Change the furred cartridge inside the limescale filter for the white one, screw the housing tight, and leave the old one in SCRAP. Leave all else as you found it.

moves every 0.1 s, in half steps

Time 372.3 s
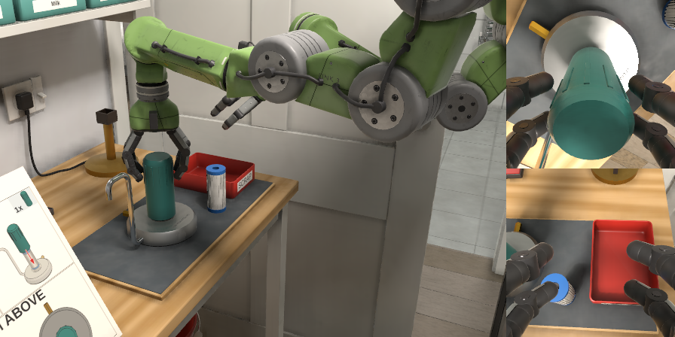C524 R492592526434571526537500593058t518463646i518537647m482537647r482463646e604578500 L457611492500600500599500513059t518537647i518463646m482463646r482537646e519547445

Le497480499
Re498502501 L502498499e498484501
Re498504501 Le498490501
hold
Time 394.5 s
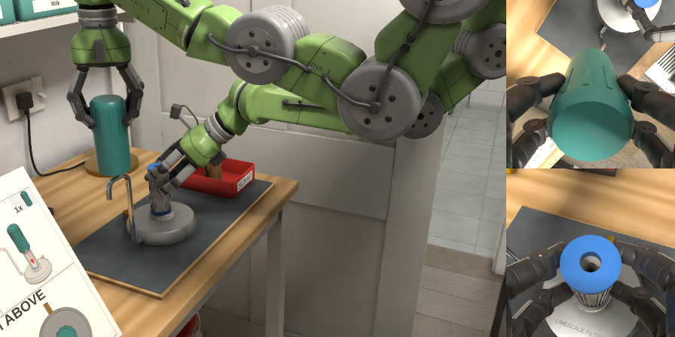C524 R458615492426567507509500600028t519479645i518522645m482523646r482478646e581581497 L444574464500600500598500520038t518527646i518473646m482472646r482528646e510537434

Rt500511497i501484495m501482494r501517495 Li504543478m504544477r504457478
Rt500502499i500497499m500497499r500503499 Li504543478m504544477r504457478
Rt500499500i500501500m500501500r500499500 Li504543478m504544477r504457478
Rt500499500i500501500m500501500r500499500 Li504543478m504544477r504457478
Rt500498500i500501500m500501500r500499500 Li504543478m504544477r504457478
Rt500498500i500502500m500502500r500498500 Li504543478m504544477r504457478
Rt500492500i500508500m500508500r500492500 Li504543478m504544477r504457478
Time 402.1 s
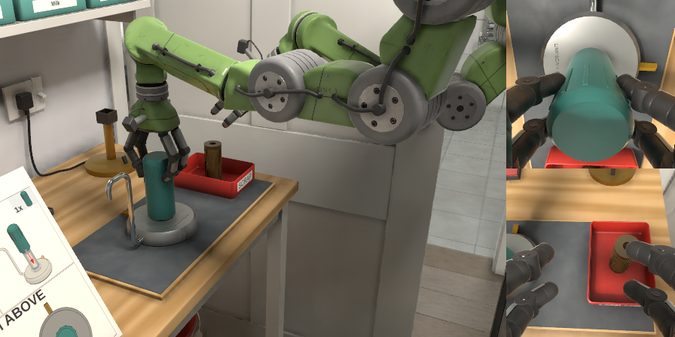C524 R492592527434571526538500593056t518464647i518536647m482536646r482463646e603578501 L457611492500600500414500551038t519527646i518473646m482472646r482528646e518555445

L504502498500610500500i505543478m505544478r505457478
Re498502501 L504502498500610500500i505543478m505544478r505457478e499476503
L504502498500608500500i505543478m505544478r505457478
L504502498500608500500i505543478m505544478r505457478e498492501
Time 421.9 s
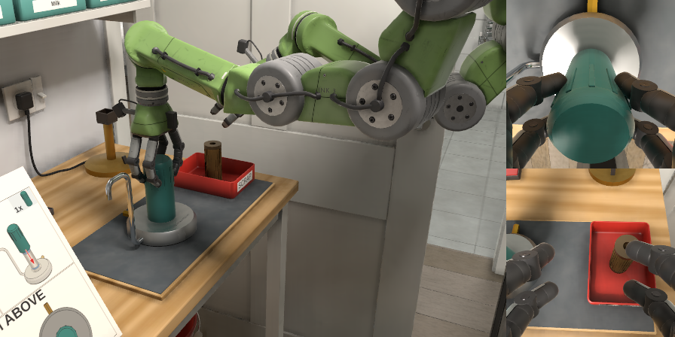C524 R492592527434571527538500593056t518464647i518536647m482536646r482463646e603578501 L457613493500600500552500586036t520526646i518474646m482472646r482529646e518556445

L504502498500606500500i501543478m501545477r501455478
L502502499500602500500i502543478m502545477r502455477
L504502498500586500500i502543478m502545477r502455477
L503504496500566500500i502543478m502545477r502455477
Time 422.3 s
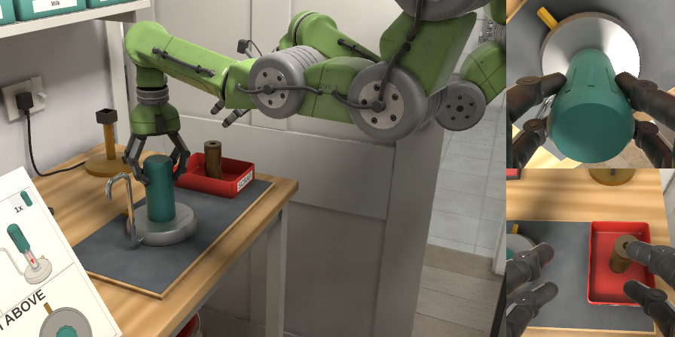C524 R492592528434571526538500593056t518464647i518536647m482536646r482463646e603578501 L457613493500600500594500533036t520525646i518474646m482472646r482529646e518553445

L501504497500548500500t497470487i502543478m502545477r502455478
L501504497500532500500i502543478m502545477r502455478
L502504499500518500500i502543478m502544477r502456478
Lt497470486i502543478m502544477r502456477
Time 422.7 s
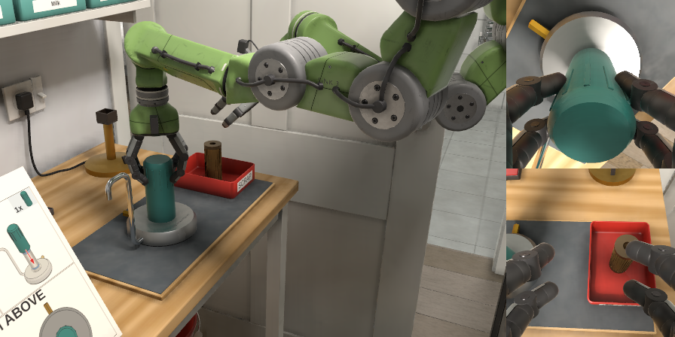C524 R492592527434571526538500593056t518464647i518536647m482536646r482463646e603578501 L457613493500600500599500517036t521526646i518474646m482473646r482529646e518550445

Li502543478m502543477r502456477
Li502543479m502543478r502456478
Lt498477491i502534486m502534486r502465486
L502502499500510500500t499492498i501513497m501513497r501487497
Lt500501500i500500501m500500501r500500501
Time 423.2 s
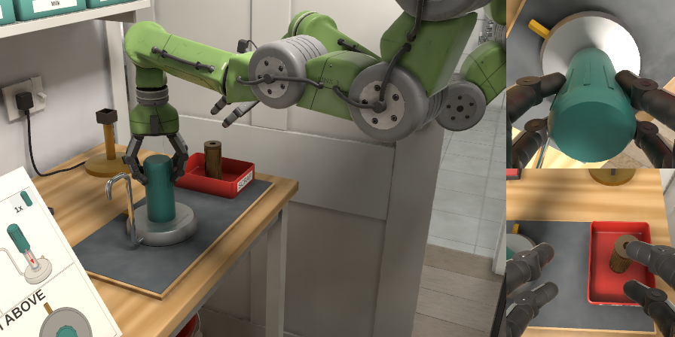C524 R492592527434571526538500593056t518464647i518536647m482536646r482463646e603578501 L457613493500600500599500516037t522526646i518473646m482473646r482530646e518549445

L502504499t499501500i500499500m500499500r500501500
Lt499502500i500499500m500498500r500501500
Lt499502500i500499500m500498500r500501500
Lt499506500i500495500m500494500r500505500
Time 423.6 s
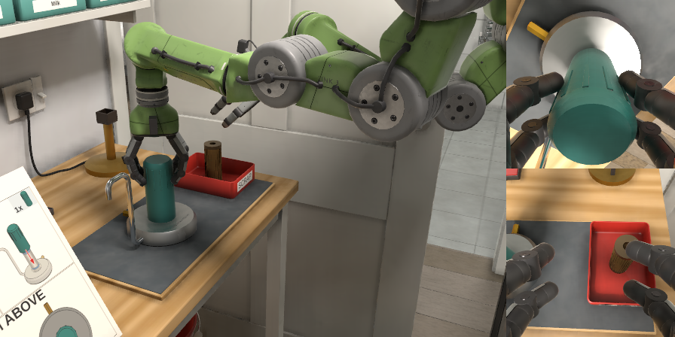C524 R491592528434571526538500593056t518464647i518536647m482536646r482463646e603578501 L457614493500600500599500513043t521529646i518471646m482470646r482532646e518549445

Lt498511500i500489500m500489500r500510500
Lt498510501
Lt498505501i500494500m500494500r500504500
Lm500499500
hold
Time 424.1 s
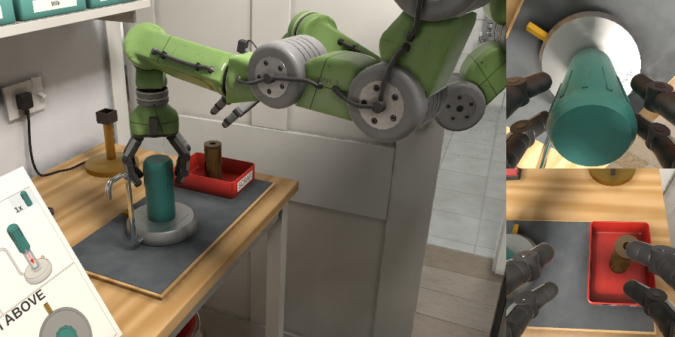C524 R491592527434571527538500593056t518464647i518536647m482536646r482463646e603578501 L457614493500600500599500513062t519539647i518461646m482461646r482540646e518549445

L502494499500498500500r500499500
L502474499500486500500
L502450499500474500500
L502438499500468500500
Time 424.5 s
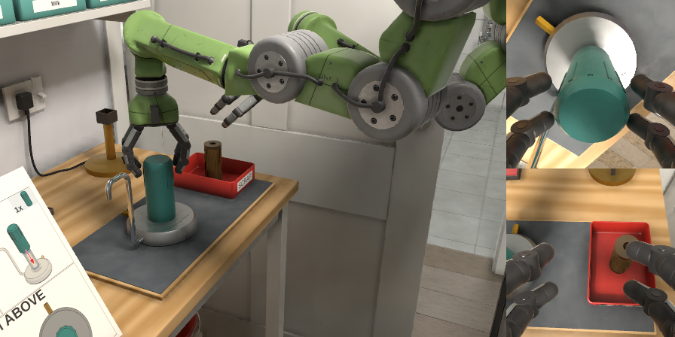C524 R491592527434571526538500593056t518464647i518536647m482536646r482463646e603578501 L457607493500600500597500526062t519539647i518461646m482461646r482539646e518547445

L504436498500466500500
L501436497500464500500
L503436496500464500500
L510442492501468502500
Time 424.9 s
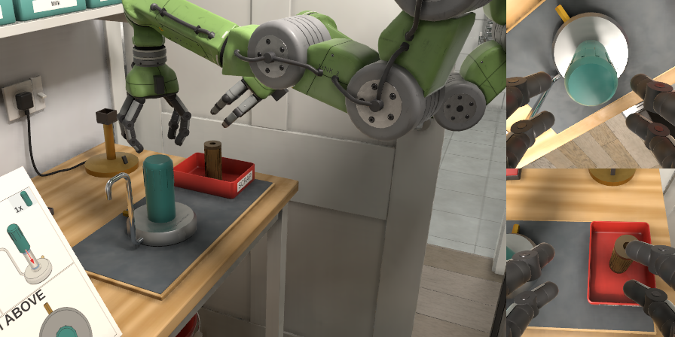C524 R491592527434571526538500593056t518464647i518536647m482536646r482463646e603578501 L457593492499600501586500550062t519539647i518461646m482461646r482539646e518542445

L519454485502472504500
Re500500500 L536466474508482511500e545528466
Re498498501 L551476460515494519500e569560446
L561484453516500521500
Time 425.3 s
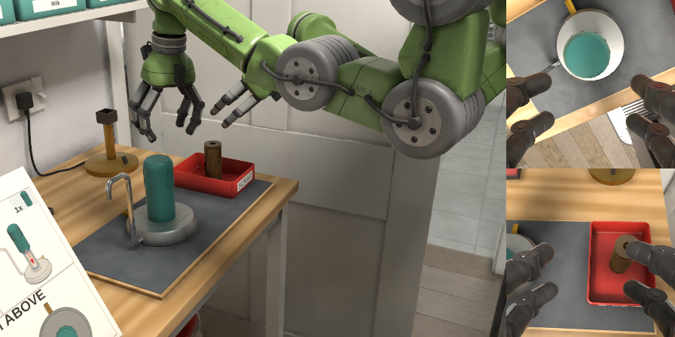C524 R491592528434571526538500593056t518464647i518536647m482536646r482463646e603578500 L465587486488599509580504560062t519539647i518461646m482461646r482539646e528548437

L559486454515502519500
L541492466509502513500
L517500486
L502502499500500500500
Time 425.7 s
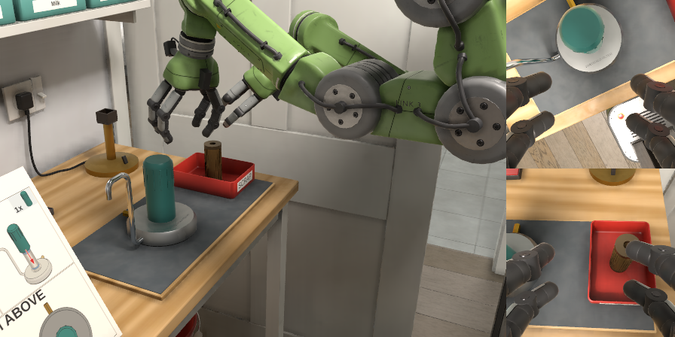C524 R492592527434571527538500593056t518464647i518536647m482536646r482463646e603577501 L472585481480597515580507560062t519539647i518461646m482461646r482539646e540554428

hold
hold
hold
hold
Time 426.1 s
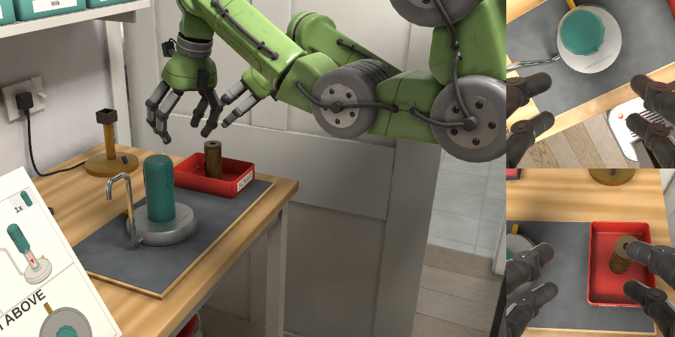C524 R491592528434571526538500593056t518464647i518536647m482536646r482463646e603577501 L472585481480597515580507560062t519539647i518461646m482461646r482539646e540554428

hold
hold
hold
hold
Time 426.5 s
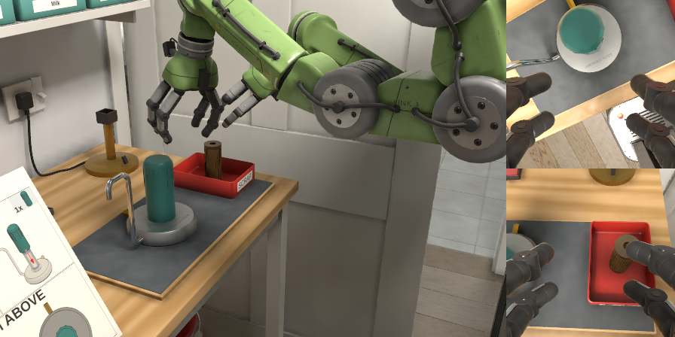C524 R491592527434571527538500593056t518464647i518536647m482536646r482463646e603577501 L472585481480597515580507560062t519539647i518461646m482461646r482539646e540554428

L502500499
hold
hold
hold
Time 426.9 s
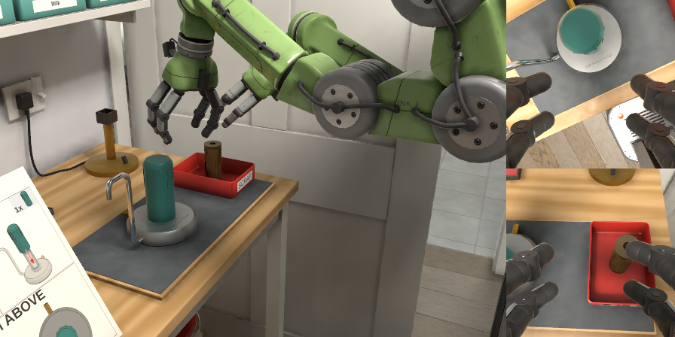C524 R492592527434571527538500593056t518464647i518536647m482536646r482463646e603577501 L472585481480597515580507560062t519539647i518461646m482461646r482539646e540554428

hold
hold
